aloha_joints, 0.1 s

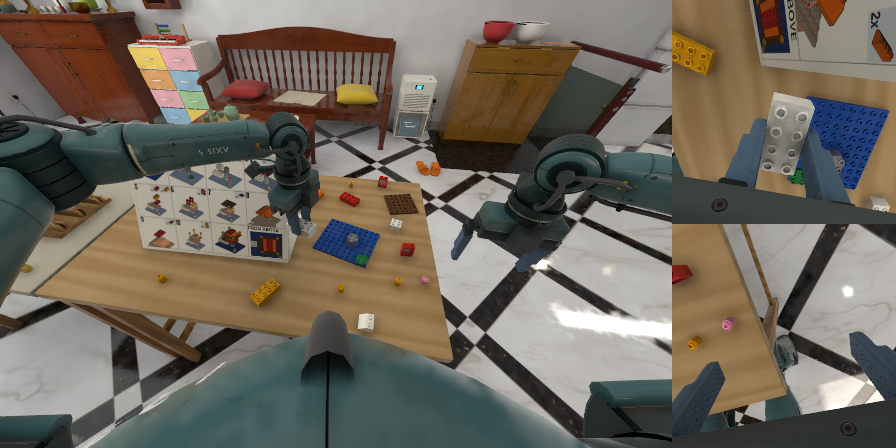R joints 103 75 -105 125 -88 86 -116, 358 -307 145, 0 0 -100, -26 -97 0, 110. L joints 93 24 -96 93 -88 85 -51, 471 69 135, 0 0 -100, 87 -49 1, 31. Torso joints 319. Base. Head -1 46. Camera 110 -2 508, 69 -2 -72, -3 -100 0
[1.624, 0.428, -1.676, 1.619, -1.530, 1.481, -0.895, 0.28, 1.803, 1.304, -1.832, 2.179, -1.539, 1.505, -2.018, 1.00, 0.319, 0.000, 0.000, 0.000, -0.026, 0.804]

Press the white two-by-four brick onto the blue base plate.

[1.580, 0.264, -1.683, 1.377, -1.551, 1.455, -0.951, 0.00, 1.802, 1.305, -1.832, 2.178, -1.538, 1.505, -2.018, 1.00, 0.319, 0.000, 0.000, 0.000, -0.026, 0.804]
